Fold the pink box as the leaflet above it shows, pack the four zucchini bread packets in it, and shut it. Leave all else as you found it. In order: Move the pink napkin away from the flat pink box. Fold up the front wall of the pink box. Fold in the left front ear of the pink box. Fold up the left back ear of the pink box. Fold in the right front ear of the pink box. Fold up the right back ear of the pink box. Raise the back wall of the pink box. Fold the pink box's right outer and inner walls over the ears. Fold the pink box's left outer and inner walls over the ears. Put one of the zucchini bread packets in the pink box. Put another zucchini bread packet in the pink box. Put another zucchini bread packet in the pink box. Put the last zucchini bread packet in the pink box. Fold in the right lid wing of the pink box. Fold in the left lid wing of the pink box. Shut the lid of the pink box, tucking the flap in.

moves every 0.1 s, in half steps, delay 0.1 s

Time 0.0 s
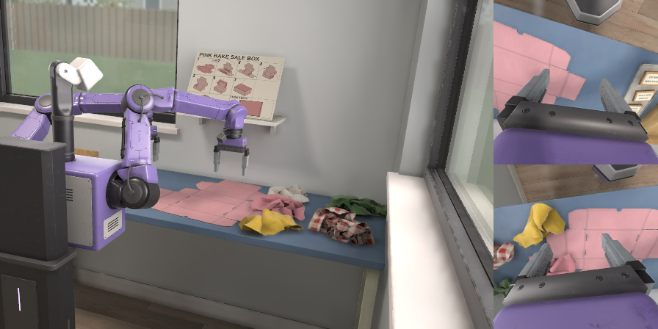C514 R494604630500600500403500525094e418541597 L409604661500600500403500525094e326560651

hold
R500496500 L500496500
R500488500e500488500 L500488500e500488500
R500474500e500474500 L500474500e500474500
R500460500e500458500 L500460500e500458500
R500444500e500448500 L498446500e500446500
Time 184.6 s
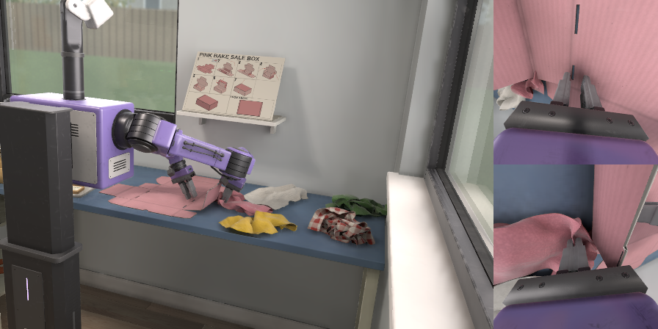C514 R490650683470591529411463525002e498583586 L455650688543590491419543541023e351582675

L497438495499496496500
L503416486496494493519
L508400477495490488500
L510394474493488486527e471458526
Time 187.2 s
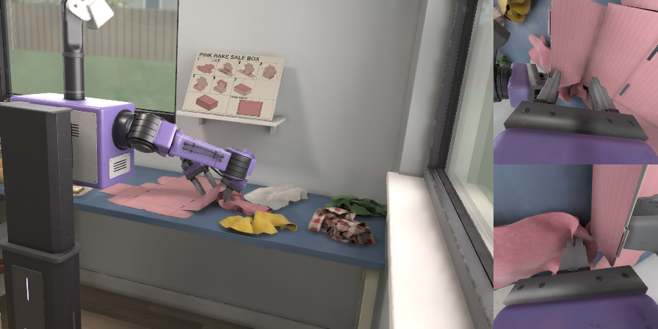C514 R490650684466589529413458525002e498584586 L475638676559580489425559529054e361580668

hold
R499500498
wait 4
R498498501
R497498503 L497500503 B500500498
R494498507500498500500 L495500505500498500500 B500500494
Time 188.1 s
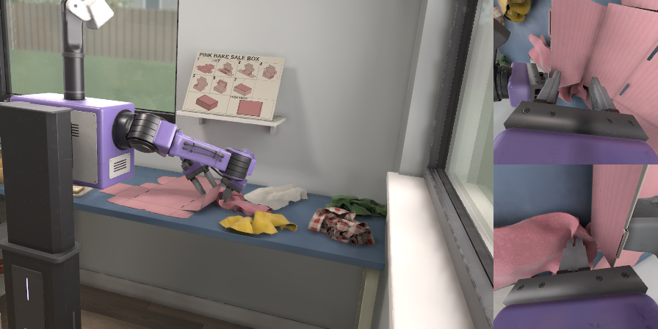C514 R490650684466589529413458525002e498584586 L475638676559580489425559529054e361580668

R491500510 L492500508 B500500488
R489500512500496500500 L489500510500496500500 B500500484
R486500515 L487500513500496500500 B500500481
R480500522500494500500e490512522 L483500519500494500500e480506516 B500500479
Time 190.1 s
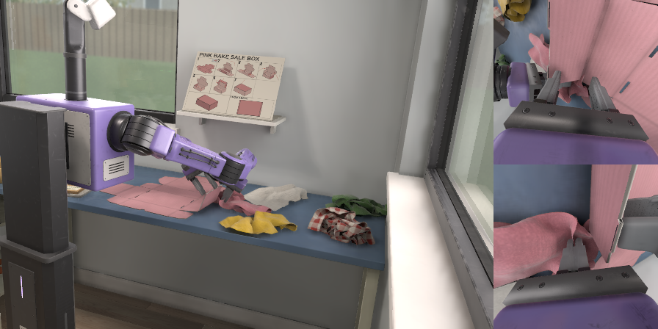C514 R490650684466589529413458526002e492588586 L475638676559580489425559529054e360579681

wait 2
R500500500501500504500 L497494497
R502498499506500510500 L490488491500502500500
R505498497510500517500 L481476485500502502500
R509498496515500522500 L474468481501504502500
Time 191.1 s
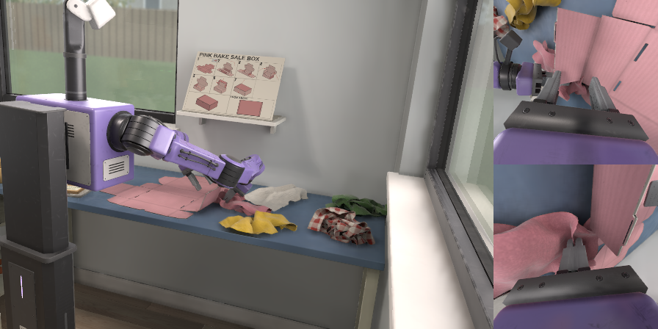C514 R492649683451579538421442520002e492590584 L470631671557582488424557531054e356574684

R504498499507500512500 L521486472505502514500
L531496473505502514500
L532510477505500512500
R500500500 L529524482504500509500
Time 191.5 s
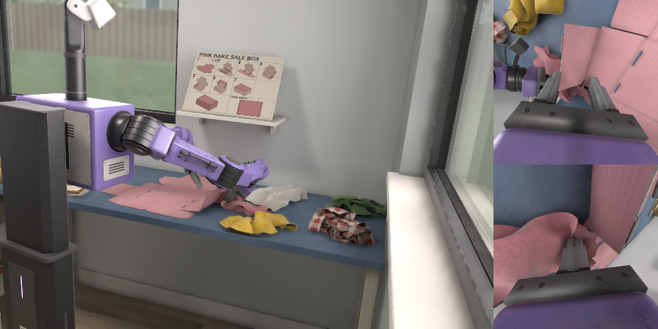C514 R493649683447575540424437518002e491591584 L474630667551586490421551534054e363572680

L523534489502500507500
L521540491503500505500
L516538492
L514532493501500502500
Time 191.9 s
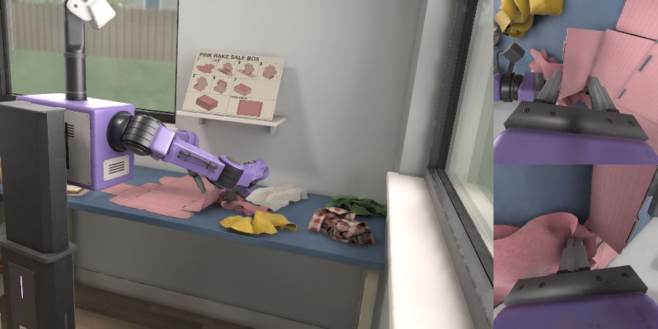C514 R493649683447575540424437518002e491591584 L477635666548587491419548535054e368574676

L509522496
hold
hold
hold
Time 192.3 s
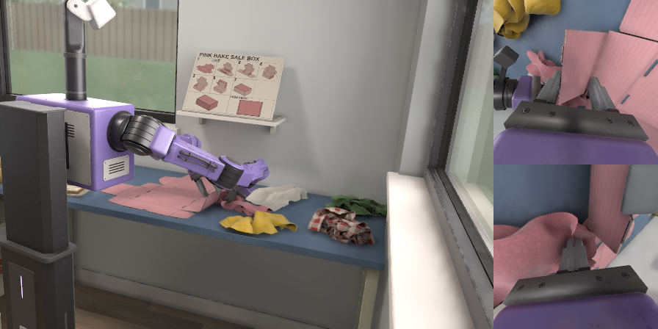C514 R493649683447575540424437518002e491591584 L478638665547588491419547535054e370575674

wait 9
L503500497501500502500
L508500494503500505500
L513504491504502509500
L515508489505502514500
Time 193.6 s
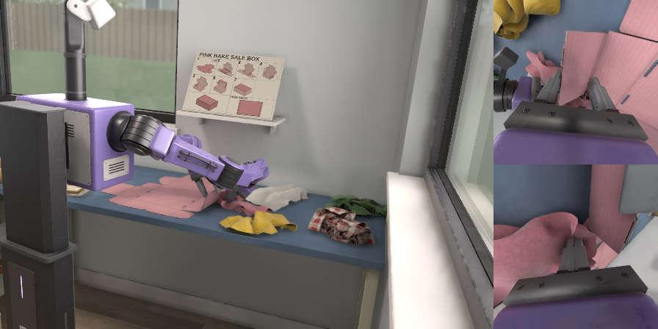C514 R493649683447575540424437518002e491591584 L479638665546589492418545535054e371574672

L514516491506502516500
L508520494508500516500
L496516501507500514500
L484508506505500512492e501502494
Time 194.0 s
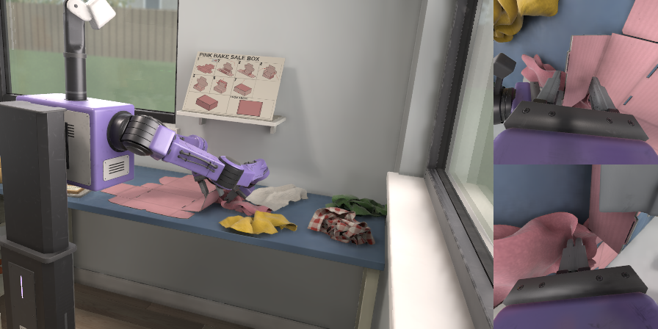C514 R493649683447575540424437518002e491591584 L481640663538592495415537537054e377574666

L474500512
L470494513503500505489
L468492515
L468490515503500505486
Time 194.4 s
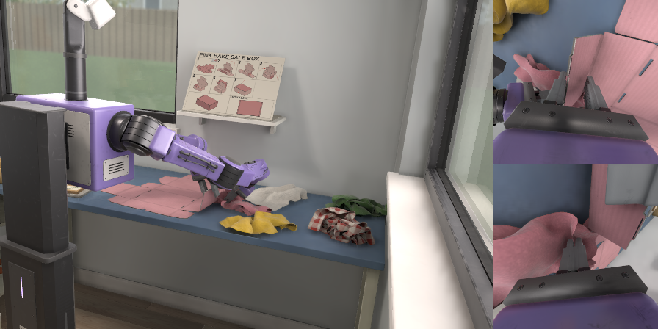C514 R493649683447575540424437518002e491591584 L477640665535594496414534538036e375574669

L468488515
L468488513501500504486
L475488510501500504500
L479492509
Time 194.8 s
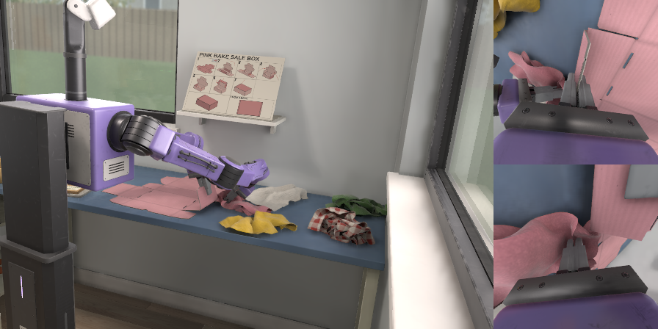C514 R493649683447575540424437518002e491591584 L472638667533594497413532538007e371572673

hold
hold
L498498501
hold
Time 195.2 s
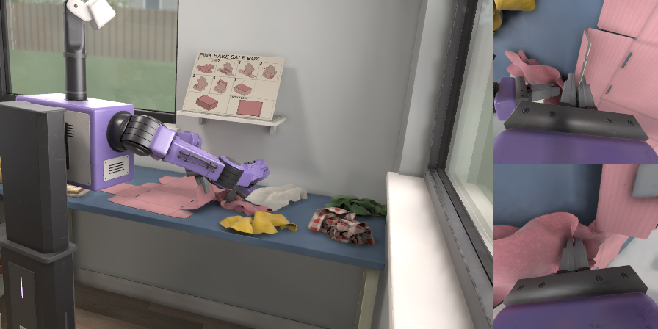C514 R493649683447575540424437518002e491591584 L471638668532595497413531538007e370571674

L498498500500500500495
hold
hold
L500500500
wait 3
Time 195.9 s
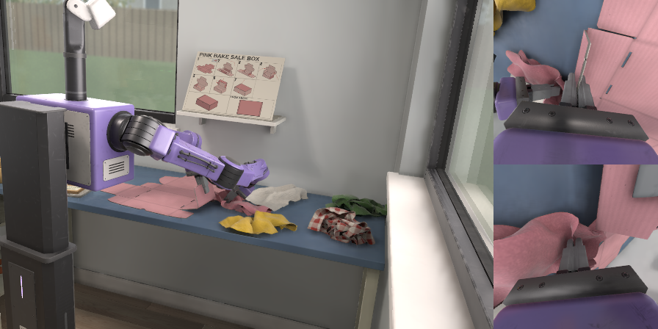C514 R493649683447575540424437518002e491591584 L471638668532595497413531539006e370571674

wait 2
R498498500 L498496501497500497500
R494496499 L495492503496500493500
R491494496 L491486504493500486500e466508529
R489492495 L488482507490500481500e450510537
R487490495500502500500 L486480507489500477500e445516540
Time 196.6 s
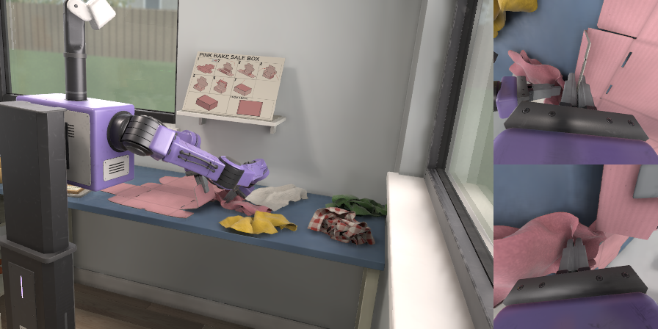C514 R492649683447575540424437518002e492591583 L470637668536593495414535538006e367571677

R484490496 L484478508490500475500
R485490494 L484480508488500474500
R485490494 L482480508488500474500
R487490495 L481480510488500474500
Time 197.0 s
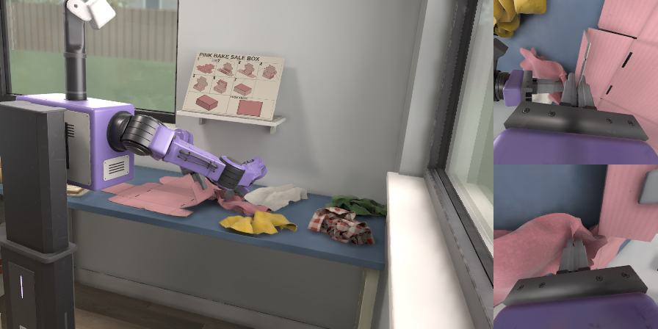C514 R490647682448575541424437518002e493590581 L468634669548587490420548536006e358574683

R487490495500502500500 L481480510490500475500
R487492495 L481482510489500477500
R487492495e501504488 L484484508491498479500
L488486507494498484500
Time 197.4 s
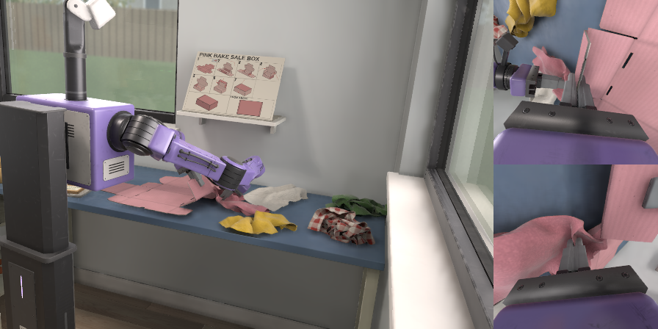C514 R488646681448575541425437519002e493590579 L465631670558580484427559533006e350576687

L492490506
hold
R499502498
hold
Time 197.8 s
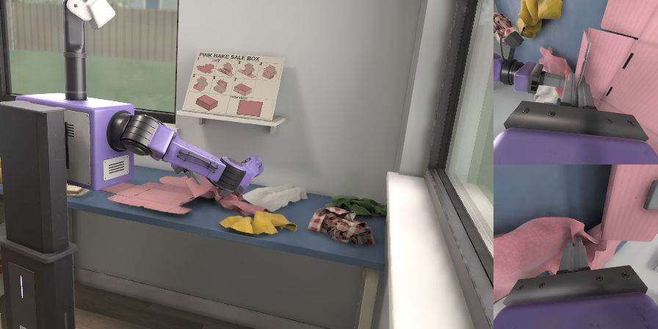C514 R487645681448574542425437519002e493590579 L464630671562577482430564532006e347577688

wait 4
R503504497
R505504495
R506506493
R508508492
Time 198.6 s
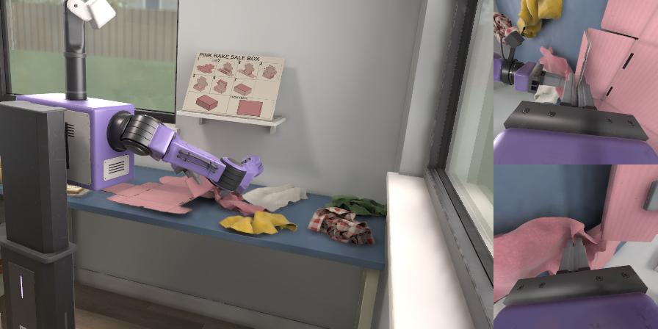C514 R487645681448574542425437519002e493590578 L464630671562577482430564532006e347577688

R509508490
R509510490
R511510490
R511510490
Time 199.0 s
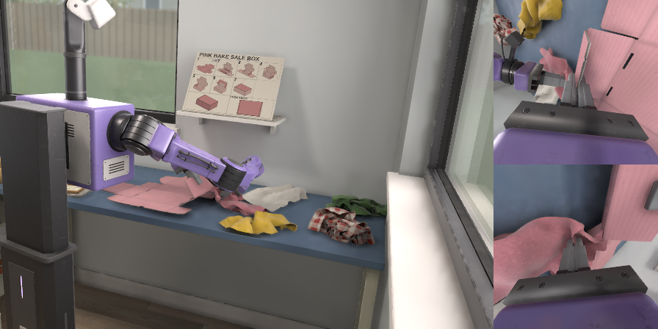C514 R487645680447574542425436519002e493591578 L464630670562577481430564532006e347577688

hold
R508508492
hold
hold
